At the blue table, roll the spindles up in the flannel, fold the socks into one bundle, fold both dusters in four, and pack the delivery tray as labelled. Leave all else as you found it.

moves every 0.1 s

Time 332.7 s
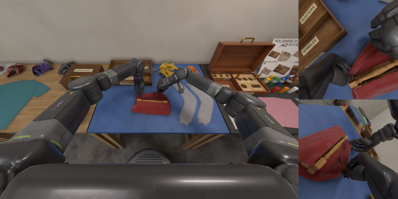C555 R523644368500597523400500501000t517544625i521557625m503550627r488547622l473548610e592586298 L485645361499577436499436423016t515468624i521437626m504438625r487436623l471436610e438577311 E500554

L499497496t500505500i500496499m500496500l501495499
L499497497
L499498498499500500500
hold
L500498499500500500500
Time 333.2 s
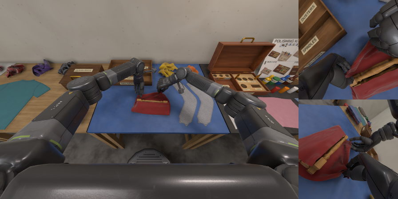C555 R523644368500597523400500501000t517544625i521557625m503550627r488547622l473548610e592586298 L485644360499576435499435424025t515473624i521433625m504434625r487433622l472432609e437577311 E500554

hold
hold
hold
L499498501t500505500i500495500m500495500r500494500l500494500
L499498504t500511500i500490500m500489500r500490500l500489500
L500499506t500510500r500490500
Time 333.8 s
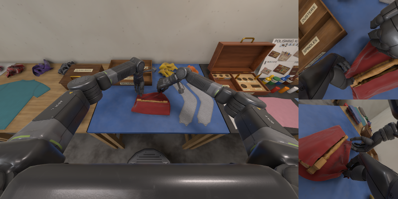C555 R523644368500597523400500501000t517544625i521557625m503550627r488547622l473548610e592586298 L485644361499576435499435424033t515477625i521429625m504429625r487428622l472426609e438576311 E500554

L500501507i500494500
L499504506
L498507504501500500500
L499508501
L499506500
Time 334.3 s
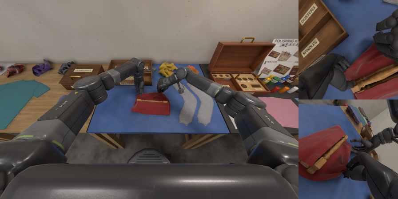C555 R523644368500597523400500501000t517544625i521557625m503550627r488547622l473548610e592586298 L485647364499577436499436424046t515483624i521423625m504423625r487422622l472421609e443577311 E500554

L499503500
hold
hold
hold
R500501500498500500500 L496496500502501500500
